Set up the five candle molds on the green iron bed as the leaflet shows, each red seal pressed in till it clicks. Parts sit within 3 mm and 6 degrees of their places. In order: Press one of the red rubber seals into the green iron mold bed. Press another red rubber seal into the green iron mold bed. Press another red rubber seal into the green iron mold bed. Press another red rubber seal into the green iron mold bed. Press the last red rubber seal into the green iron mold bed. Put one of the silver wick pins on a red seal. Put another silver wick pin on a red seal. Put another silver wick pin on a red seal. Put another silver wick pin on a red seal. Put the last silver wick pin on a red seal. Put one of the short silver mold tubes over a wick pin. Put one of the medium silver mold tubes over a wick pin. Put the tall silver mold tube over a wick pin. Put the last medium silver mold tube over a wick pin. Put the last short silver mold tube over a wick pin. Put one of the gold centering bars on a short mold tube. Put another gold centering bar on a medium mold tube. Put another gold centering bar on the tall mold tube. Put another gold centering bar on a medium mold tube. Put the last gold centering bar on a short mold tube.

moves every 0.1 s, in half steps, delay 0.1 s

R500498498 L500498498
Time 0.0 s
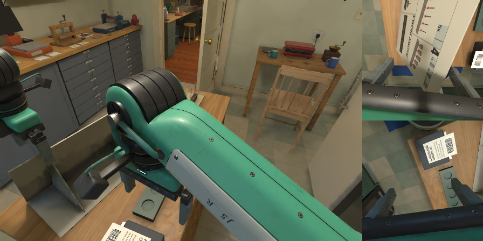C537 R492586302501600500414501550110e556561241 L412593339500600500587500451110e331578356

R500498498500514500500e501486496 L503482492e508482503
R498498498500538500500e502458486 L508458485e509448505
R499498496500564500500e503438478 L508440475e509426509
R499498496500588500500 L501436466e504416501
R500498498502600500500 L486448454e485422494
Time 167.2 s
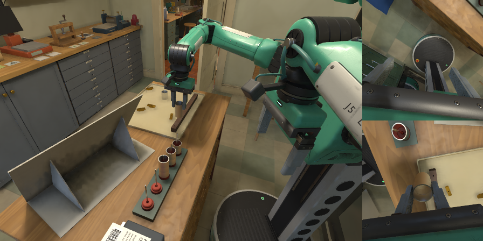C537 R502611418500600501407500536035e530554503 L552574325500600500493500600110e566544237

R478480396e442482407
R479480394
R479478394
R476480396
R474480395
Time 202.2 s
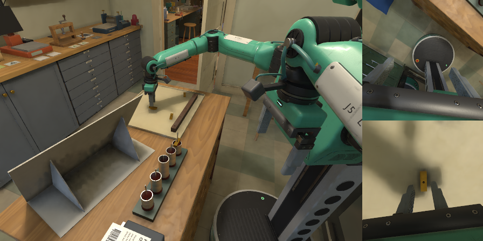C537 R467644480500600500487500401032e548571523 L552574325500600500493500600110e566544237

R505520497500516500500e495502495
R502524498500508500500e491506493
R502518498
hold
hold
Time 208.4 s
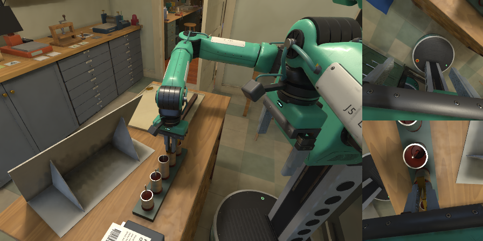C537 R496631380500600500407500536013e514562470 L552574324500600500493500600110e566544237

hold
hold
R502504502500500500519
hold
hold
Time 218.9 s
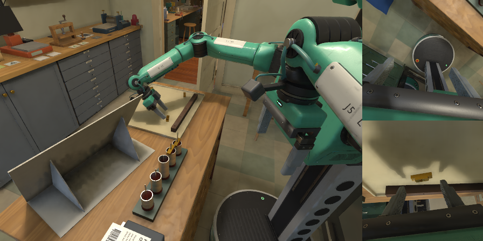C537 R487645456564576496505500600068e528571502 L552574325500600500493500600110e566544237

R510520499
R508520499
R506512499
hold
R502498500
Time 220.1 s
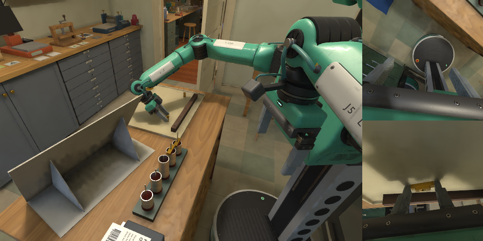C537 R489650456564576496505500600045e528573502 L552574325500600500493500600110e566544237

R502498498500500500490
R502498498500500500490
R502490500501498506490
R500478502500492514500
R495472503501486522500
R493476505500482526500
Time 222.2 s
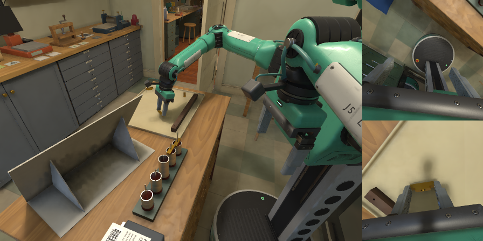C537 R480643457480597487445500584045e555566527 L552574325500600500493500600110e566544237

R495498495480478525500
R495500495480478525500
R495500495478480525500
R497500495477480523500
R499502494475478521500
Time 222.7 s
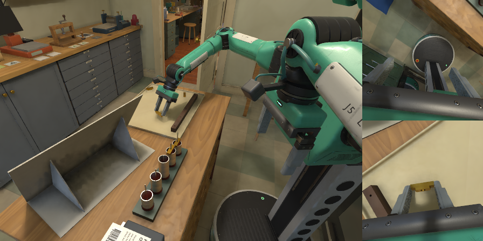C537 R478643456463585464430500571045e566570534 L552574325500600500493500600110e566544237

R499504494475478521500
R499508494475480521500
R499514496477482519500
R498522498482486514500
R500522500489490509500
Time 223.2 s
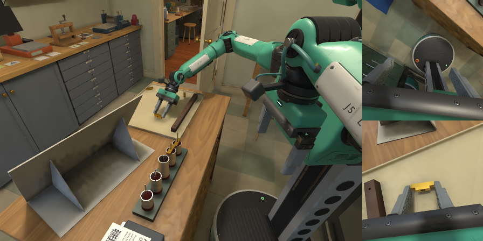C537 R478647455458568439418501557045e573575536 L552574325500600500493500600110e566544237

R502510498495496505500
hold
hold
hold
R502504498
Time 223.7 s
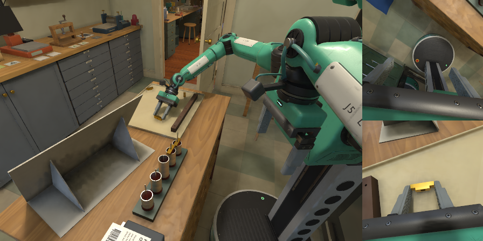C537 R478649455458564436416500555045e573578536 L552574325500600500493500600110e566544237

R502508498
R502506500
hold
hold
hold
R502502498500500500523
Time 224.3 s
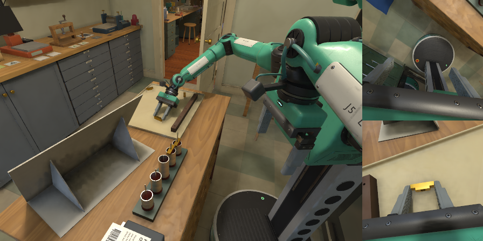C537 R477650455458564436416500554045e573578536 L552574325500600500493500600110e566544237

hold
R500500500
hold
R505484505505500497500e496486499
R512458516511500493500e507472505
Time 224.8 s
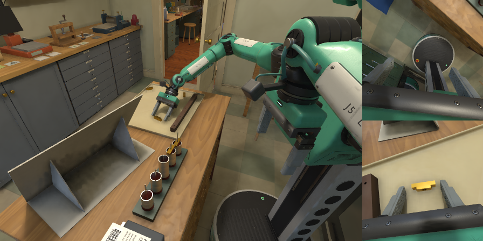C537 R478650455458564436416500554068e573577536 L552574325500600500493500600110e566544237

R514440518518498488500e511464508
R514446512525498483500
R508458503531500480500
R500470498533500478500
R497476495533500478500
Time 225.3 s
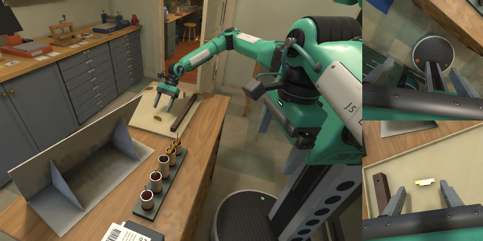C537 R480638458468581451416500554068e570569536 L552574325500600500493500600110e566544237

R497482494533500478500
R497486492533500480500
R497490490533500478500
R498494488533500478500e428472453
R496496487533500478500e427468447
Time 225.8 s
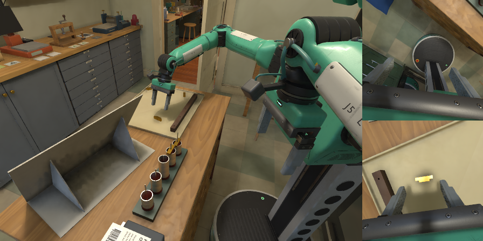C537 R479635457486597478416500555068e554563527 L552574325500600500493500600110e566544237

R496502487531500482500e431480446
R495510489527498484500e444490454
R499512494518500488500
R501508496
hold
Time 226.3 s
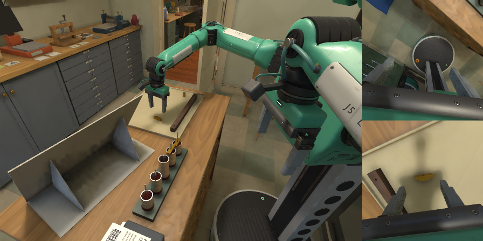C537 R477636455500600500416500554068e543560518 L552574324500600500493500600110e566544237

hold
hold
R500514502500500500496
R499528506500502500500
R499522504
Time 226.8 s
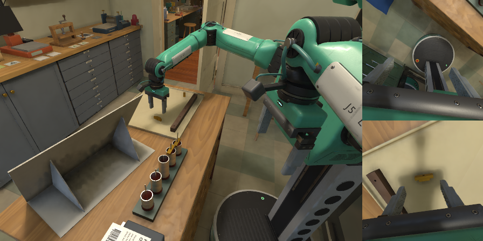C537 R477638454500600500416500555064e542561517 L552574325500600500493500600110e566544237

R502508502
hold
R502498500
hold
hold
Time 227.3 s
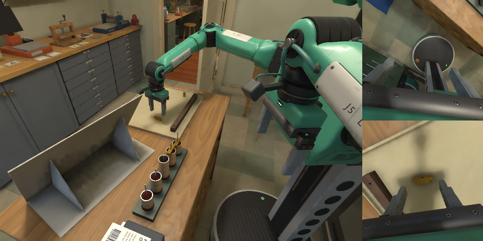C537 R477641455500600500417500555064e542562517 L552574325500600500493500600110e566544237

hold
R502512500
R502524500
R502532500
R502530498
R504530501
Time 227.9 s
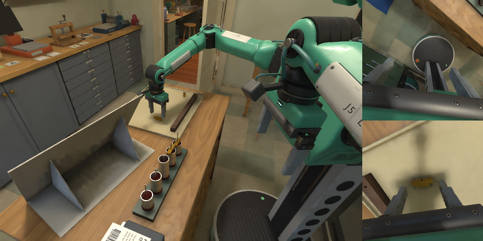C537 R476646455500600500417500555064e541564516 L552574325500600500493500600110e566544237

R502526500
R502516500
hold
hold
hold
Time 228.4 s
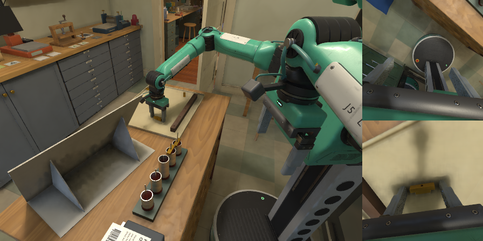C537 R477651455500600500417500555064e541567516 L552574325500600500493500600110e566544237

R502498498500500500460
R502498498500500500460
R502498500500500500460
R502498500500500502460
R502498500500502502490
R502498500500500500490
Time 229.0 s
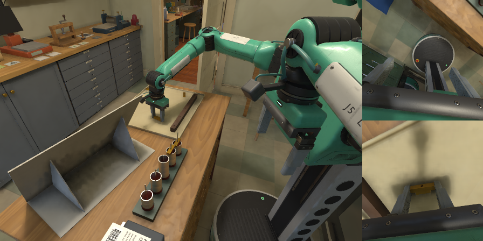C537 R477651455500600500417500556045e541567516 L552574325500600500493500600110e566544237

R502482502500498500490
R501456504500496500500e504480503
R506456517500488500500e514478512
R509484536500478500500
R510514542500472500500
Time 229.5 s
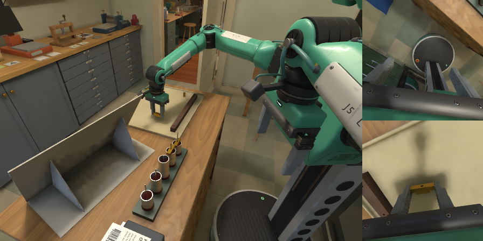C537 R477645458500600500413500550045e544564519 L552574324500600500493500600110e566545237

R507530537500476500500
R505530525500484500500
hold
hold
R502496498
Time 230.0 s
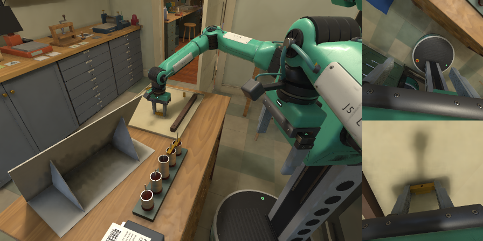C537 R478651465500600500407500536045e546566521 L552574325500600500493500600110e566545237

hold
R502500500
R502504500
R502504498500498500500
R502502498
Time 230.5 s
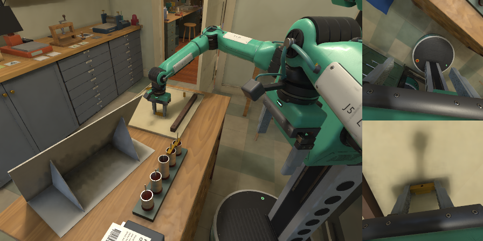C537 R478651465500600500407500536045e546566521 L552574325500600500493500600110e566545237

hold
hold
R502500500500500500519
hold
hold
hold
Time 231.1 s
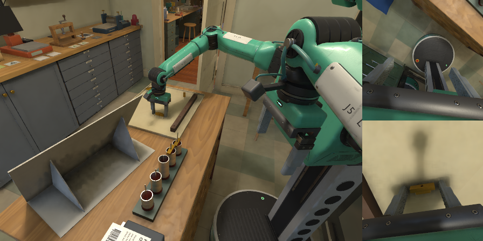C537 R478652465500600500407500536064e546567521 L552574325500600500493500600110e566545237

R502488498
R502472498
R502452498
R502434500
R502428498e506470503
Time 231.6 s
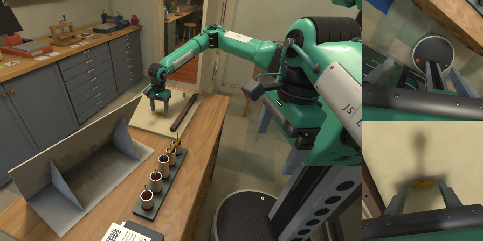C537 R478645465500600500407500536064e547565522 L552574325500600500493500600110e566545237

R500438498
R502460500
R502482500
hold
hold
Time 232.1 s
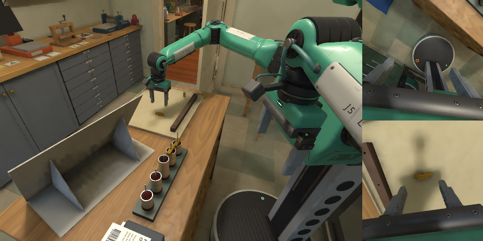C537 R478634465500600500407500536064e549560523 L552574325500600500493500600110e566544237

hold
R502488498510500497504
R501480496519500493500
R499480492528500490500
R497488490532500488500
R497494490534500489500
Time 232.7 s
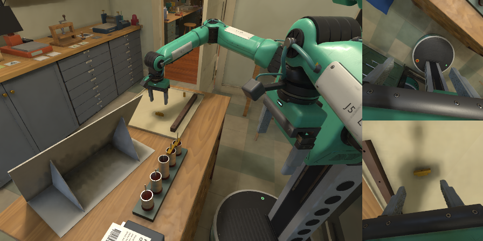C537 R478631464506599515407500536068e541556515 L552574325500600500493500600110e566544237

R499500490534500487500
R499506490534498487500
R499512492532498488500
R499524492525500491500
R501534494519500493500
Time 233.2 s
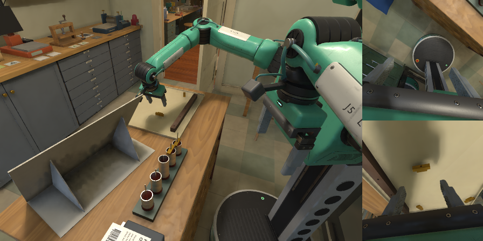C537 R477632461516590542406500535068e530555503 L552574324500600500493500600110e566544237

R503524496511500495500
R502508500
hold
hold
hold
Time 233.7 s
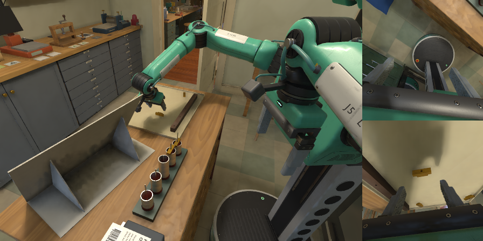C537 R477637461519585549407500535068e526557497 L552574324500600500493500600110e566544237

hold
R503516505
R505534511e495514495
R506538513500502500500
R505530509
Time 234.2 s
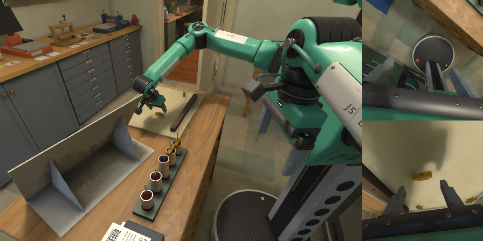C537 R477643462519585549407500536068e526559497 L552574324500600500493500600110e566544237

R505526507
R505524507
R503522506
R503520506
R504512503
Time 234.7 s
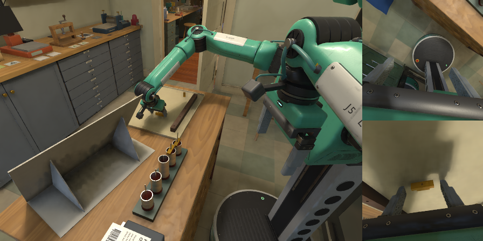C537 R478649464519585549407500536068e526563497 L552574324500600500493500600110e566544237

hold
hold
hold
R502498500500500500460
R502498500500500500460
R502498500500500500460
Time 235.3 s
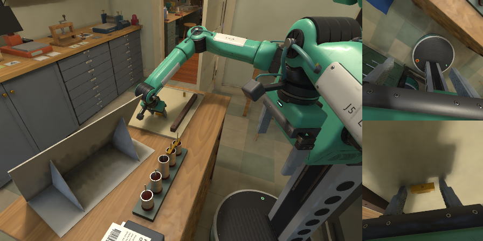C537 R478650464520585549407500536045e526563497 L552574324500600500493500600110e566544237

R502498500500500502460
R502498500500500502490
R502498500500500500490
R502490500496500501490
R500476500487500504500
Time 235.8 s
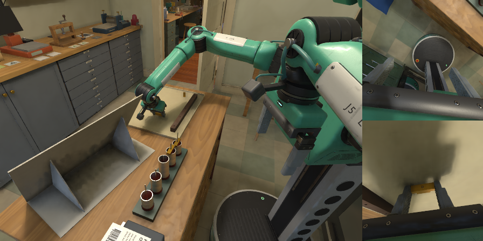C537 R478650464519585549407500536045e526563498 L552574324500600500493500600110e566544237

R502470502479500509500
R504476503470500512500
R502482500466500513500
R500486502464500513500
R500490502464500513500
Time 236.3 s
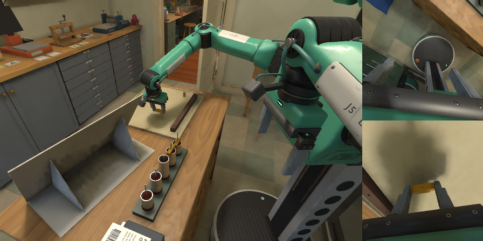C537 R478644464509597523407500536045e537561512 L552574325500600500493500600110e566544237

R500492500464500513500
R502492500464500515500
R502492502464500515500
R502494502464500513500
R502494500464500513500
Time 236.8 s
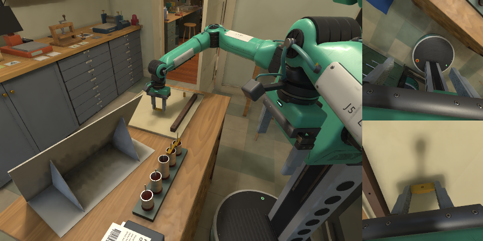C537 R478643465497599490407500536045e551565525 L552574325500600500493500600110e566544237

R500496502466500513500
R502496502466500513500
R502496502464500515500
R502496502464500515500
R502498502464500513500
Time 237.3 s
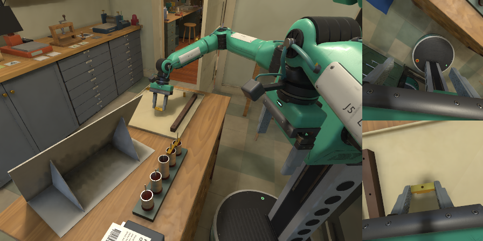C537 R477643465485591462406500535045e562569532 L552574325500600500493500600110e566544237

R502500500464500513500
R502500502464500513500
R502500502464500513500
R504504503464500513500
R504508503466500513500
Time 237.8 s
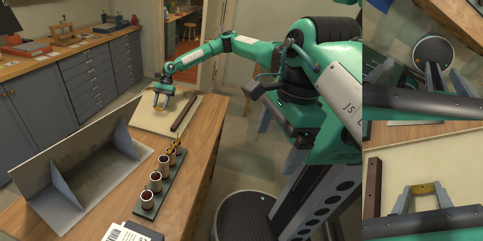C537 R477643466476571434406501535045e572575536 L552574325500600500493500600110e566544237

R501516504470500512500
R501526504476502511500e500522498
R502524502485502508500e498516498
R504512501494500503500e494508497
hold
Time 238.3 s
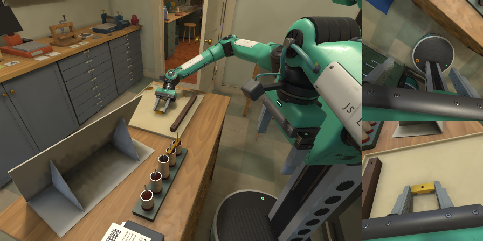C537 R477649467470553421407500536045e575581537 L552574325500600500493500600110e566544237

R502496498500500500500
hold
hold
R502502498
R503508496
hold
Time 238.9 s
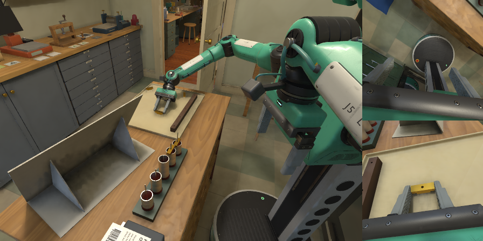C537 R478649467470553421407500536045e574581537 L552574325500600500493500600110e566544237

R502502498
hold
hold
R502502498500500500523
hold
hold
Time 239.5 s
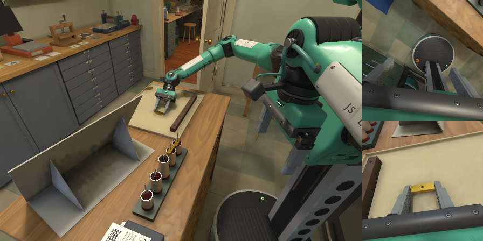C537 R478650467470552420407500536066e574581536 L552574325500600500493500600110e566544237

hold
R503490505506500499500
R508472513513500496500
R510460518521498491500
R509466511530498488500
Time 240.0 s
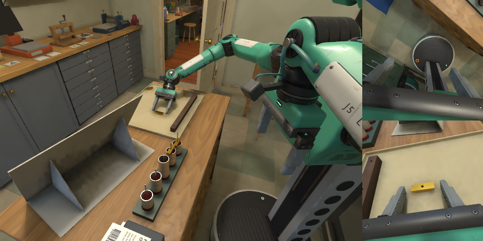C537 R478647469471558424407500536068e576577538 L552574325500600500493500600110e566544237

R504474503534500487500
R502482498536500487500
R500488498536500487500
R501490496536500487500
R501492496536500487500
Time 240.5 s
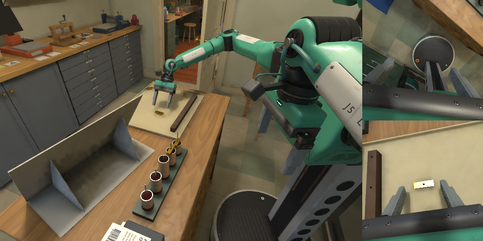C537 R479642470480582446406500535068e571572536 L552574325500600500493500600110e566544237

R499492494536500487500
R499494492536500487500
R499498492536500487500
R501500492536500485500e440478465
R499500490534500485500e439476461
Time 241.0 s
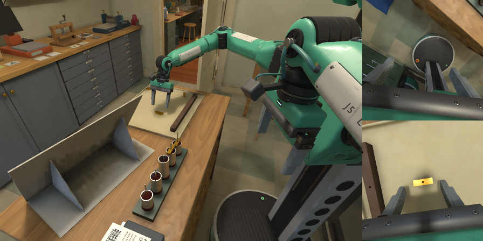C537 R478641468489596473407500536068e561568531 L552574325500600500493500600110e566544237

R499506490532500488500
R501512492528500490500
R501510496519498493500
hold
R502500498502500500500
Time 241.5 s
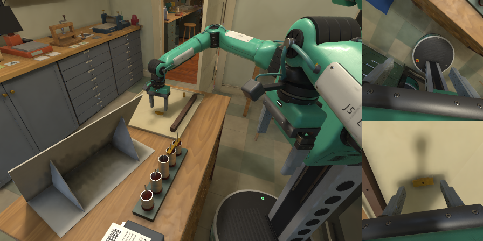C537 R477643467500600500406500535068e548564522 L552574324500600500493500600110e566544237

hold
hold
R502498500500488500464
R502498500500476500500
R502498500500470500500
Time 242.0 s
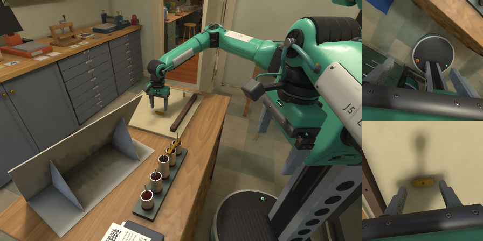C537 R477643467500600500405500530042e548565522 L552574325500600500493500600110e566544237

R502496498500466500500
R502496498500464500500
R502496498500462500500
R502496500500464500500
R502496500500464500500
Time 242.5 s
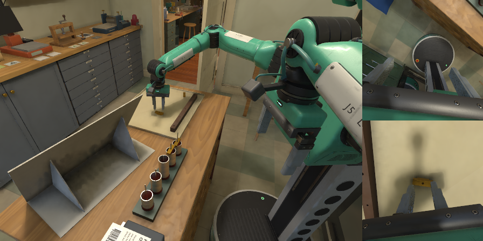C537 R477643466500600500400500498032e548565522 L552574325500600500493500600110e566544237

R502496500500464500500e495494495
R502496500500464502500
R502496498500464502500
R502496498500462500500
R502496500500462500500
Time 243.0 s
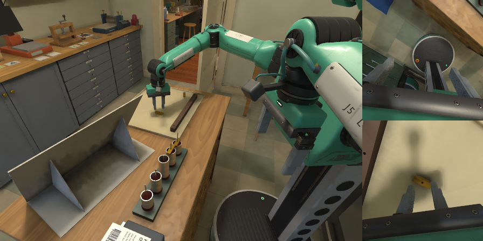C537 R477642467500600500405500468032e548564523 L552574325500600500493500600110e566545237

R502496500500464500500
R502498500500464500500
R502498498500464500500
R502498498500464500500
R502496498500464500500
